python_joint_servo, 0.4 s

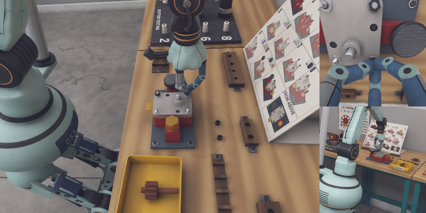R joints -5 10 108 -1 51 -63, 426 41 907, 1 1 -100, 37 93 1, 0, tips 0 -4 145, 8 5 147, -4 6 145. Torso joints 162. Base. Camera 467 -460 1359, -16 67 -72, 98 17 -7
arm.servo_j([-0.092, 0.175, 1.878, -0.017, 0.881, -1.093])
arm.gripper.move(0.000)
arm.move_thumb(0.000, -0.004, 0.145)
arm.move_index(0.008, 0.005, 0.147)
arm.move_middle(-0.004, 0.006, 0.145)
torso.move(0.162)
base.move(0.000, 0.000, 0.000)

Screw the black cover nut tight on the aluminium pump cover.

arm.servo_j([-0.091, 0.195, 1.885, -0.014, 0.861, -0.133])
arm.move_thumb(0.000, 0.005, 0.141)
arm.move_index(-0.008, -0.005, 0.137)
arm.move_middle(0.008, -0.005, 0.138)
